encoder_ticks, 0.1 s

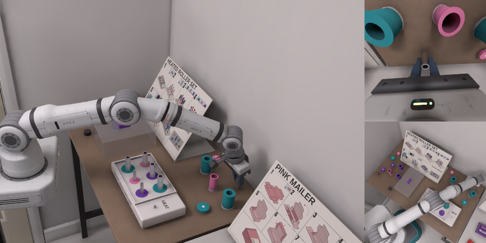R joints 13 67 44 10 56 -36, 841 -148 43, 26 9 -96, -31 95 0, 19. Torso joints 524. Base. Camera 349 -1252 1085, 19 81 -56, 98 -19 5
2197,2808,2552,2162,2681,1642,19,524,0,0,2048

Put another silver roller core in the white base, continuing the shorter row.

2198,2733,2631,2163,2677,1640,0,524,0,0,2048
